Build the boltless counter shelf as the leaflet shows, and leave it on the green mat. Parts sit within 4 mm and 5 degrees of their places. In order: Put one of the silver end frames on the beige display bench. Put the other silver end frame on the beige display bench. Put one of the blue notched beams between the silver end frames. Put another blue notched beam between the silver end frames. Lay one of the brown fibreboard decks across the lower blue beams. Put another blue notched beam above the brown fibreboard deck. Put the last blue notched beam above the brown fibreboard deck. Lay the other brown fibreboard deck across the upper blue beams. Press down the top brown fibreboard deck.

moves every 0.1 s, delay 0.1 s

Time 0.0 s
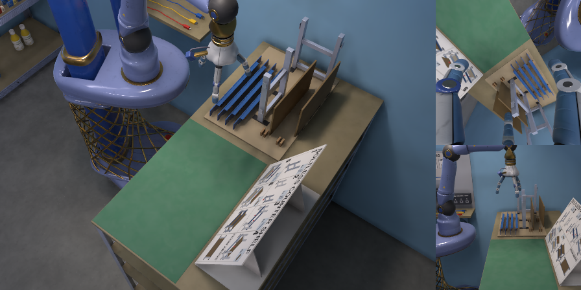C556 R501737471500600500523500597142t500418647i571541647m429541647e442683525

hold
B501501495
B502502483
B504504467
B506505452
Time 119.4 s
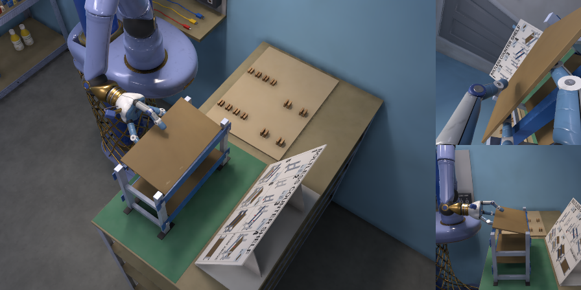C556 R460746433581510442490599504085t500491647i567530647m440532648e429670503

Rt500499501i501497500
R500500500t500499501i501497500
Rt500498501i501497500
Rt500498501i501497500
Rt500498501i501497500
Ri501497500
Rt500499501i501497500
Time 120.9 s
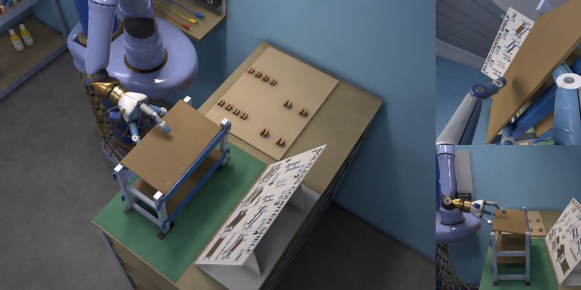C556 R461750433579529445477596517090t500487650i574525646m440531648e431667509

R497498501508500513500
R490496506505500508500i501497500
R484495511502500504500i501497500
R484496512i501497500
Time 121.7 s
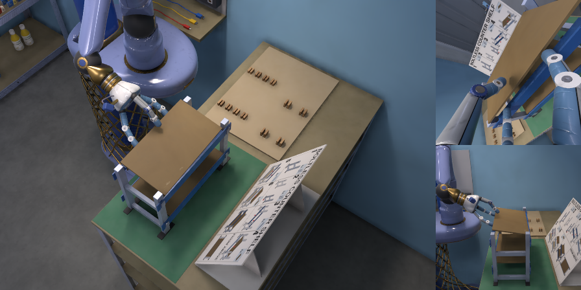C556 R454748438573545449463589527091t500487650i577521646m440531648e431663523

R493496496499502501500i501497500
Rt500502498
Rt500503497
Rt500504497
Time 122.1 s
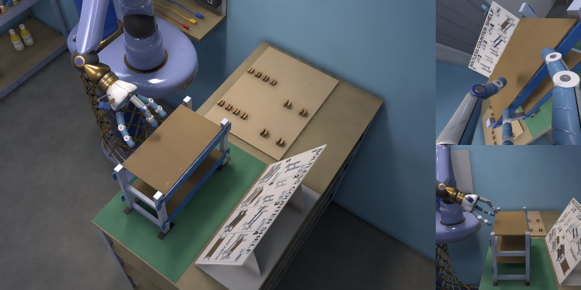C556 R452747437572546447463589527091t500488649i578519646m440531648e431663524

R500500500
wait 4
R501503498
R501505496
R502504496
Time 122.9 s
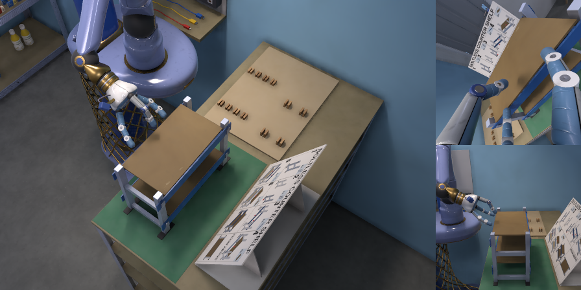C556 R452748437572546447463589527089t500491647i578519646m440531648e431663523

R503501497500500499500
R503500498
R503500497
hold
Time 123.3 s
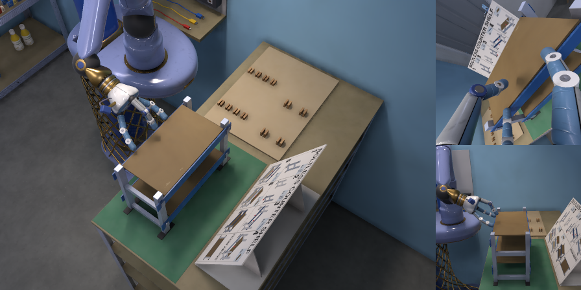C556 R453749435572545447464589527089t500491647i578519646m440532648e431663521

R500500500
R497500503500500500500
R494499505
R495499504
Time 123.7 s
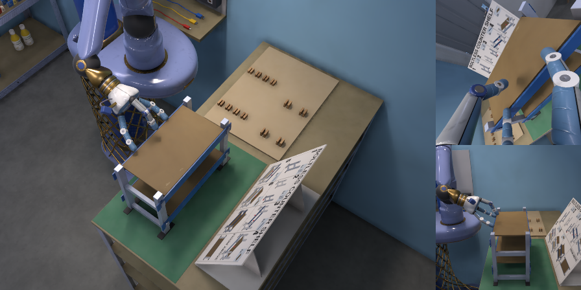C556 R453749435572545448464589527089t500491647i578519646m440531648e431663521

hold
hold
hold
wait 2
R498492501t500474501i466505502m519492499
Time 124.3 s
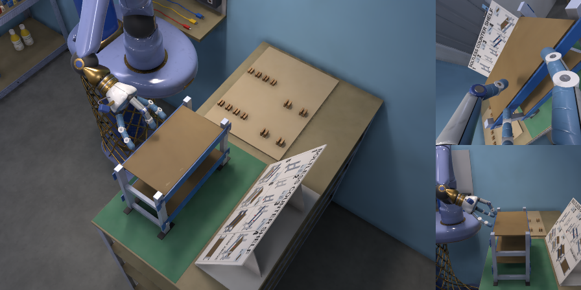C556 R451749436572545447464589527089t500491647i578519646m440531648e431663521

R496484504500500501500t500455499i470507501m514495499
R495478510501500502500t500458500i479508499m506499499
R496475516503500504500t500466498i502510498m492506499
R498474518504500505500t500476499i511510499m486509500
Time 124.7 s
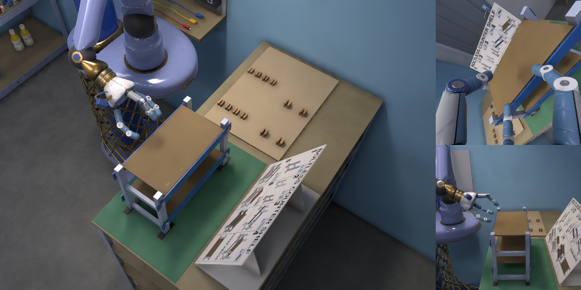C556 R450743438571546448463589527088t500454648i549525648m453526647e430662528

R499476518503500505500t500483499i511508500
R499482515503500504500
R498487511
R499493505501500501500
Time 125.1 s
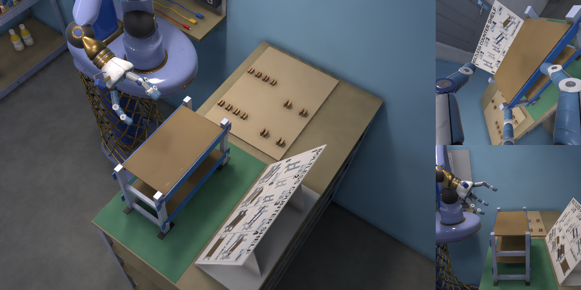C556 R449734446568553450457585531124t500430647i561535647m440535647e430661544

hold
hold
hold
hold
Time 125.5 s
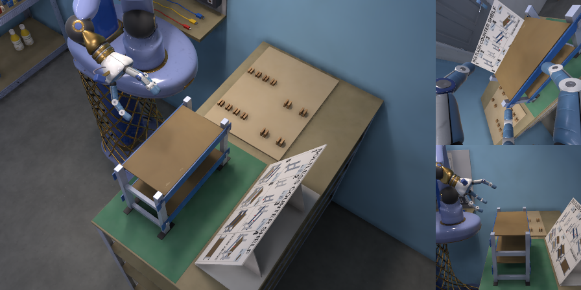C556 R449732447567554450456584532125t500429647i561535647m439535647e430661547

hold
hold
hold
hold
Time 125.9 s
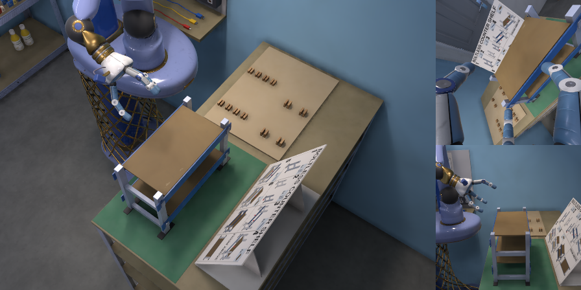C556 R449732447567554450456584532125t500429647i561535647m439535647e430661547

hold
hold
hold
hold
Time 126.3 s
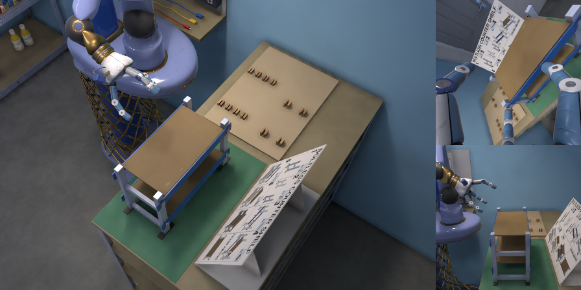C556 R449732447567554450456584532125t500429647i561535647m439535647e430661547

done
